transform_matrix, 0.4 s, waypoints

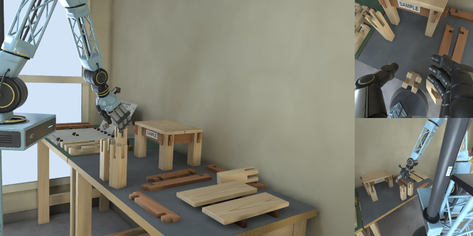R 420 388 280, 29 47 -83, 79 -61 -7, 78, tips 0 -52 176, 30 50 178, 0 50 178, -30 50 178. Base. Camera 638 -1277 565, 5 99 -15, 100 -4 5
matrix: 0.540 0.790 0.289 0.420 0.637 -0.608 0.473 0.388 0.550 -0.072 -0.832 0.280; gripper: 0.078; thumb: 0.000 -0.052 0.176; index: 0.030 0.050 0.178; middle: 0.000 0.050 0.178; ring: -0.030 0.050 0.178
base: 0.000 0.000 0.000

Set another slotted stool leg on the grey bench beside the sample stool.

matrix: 0.576 0.784 0.231 0.450 0.722 -0.621 0.305 0.266 0.382 -0.009 -0.924 0.254; gripper: 0.079; thumb: 0.000 -0.053 0.175
